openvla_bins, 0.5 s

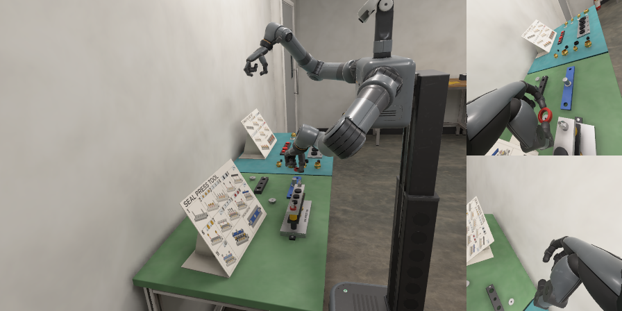R 111 -382 1474, 9 94 33, -99 13 -7, 20, tips 17 21 108, 26 72 109, 6 44 74, -13 40 66. L 281 68 1362, 9 94 33, 38 27 -89, 13, tips 17 -25 108, 26 -66 109, 6 -45 65, -13 -42 58. Base. Camera 721, -10 -94 -33

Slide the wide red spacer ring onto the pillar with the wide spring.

128 128 128 128 128 128 55 128 128 128 128 128 128 128 128 128 128 128 128 133 148 132 129 131 130 25 128 128 128 128 128 128 128 128 128 128 128 128 128 128 128
